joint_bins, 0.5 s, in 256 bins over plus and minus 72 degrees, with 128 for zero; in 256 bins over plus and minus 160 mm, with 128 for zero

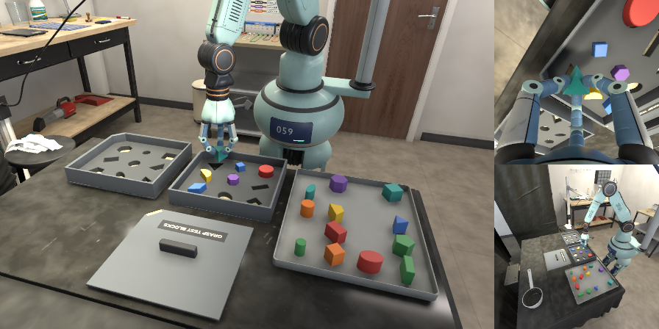R joints 25 25 129 14 20 -53, 317 -159 841, 1 2 -100, 97 25 1, 21, tips 0 -19 146, 16 9 146, -16 9 146. Torso joints 265. Base. Camera 1091 143 1280, -83 -23 -51, -29 96 3

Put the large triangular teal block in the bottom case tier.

130 133 126 130 125 121 12 128 128 128 128 128 128 128 128 128 128 128 128 128
